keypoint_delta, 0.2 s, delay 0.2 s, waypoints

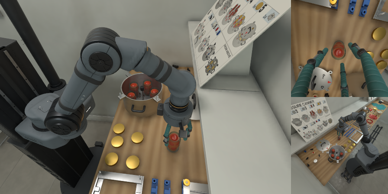R 97 610 359, 1 100 0, -69 1 -73, 82. Base. Camera 712, -3 72 70, 100 4 0

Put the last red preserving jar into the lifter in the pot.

R500502500472500471528500529 B500500500
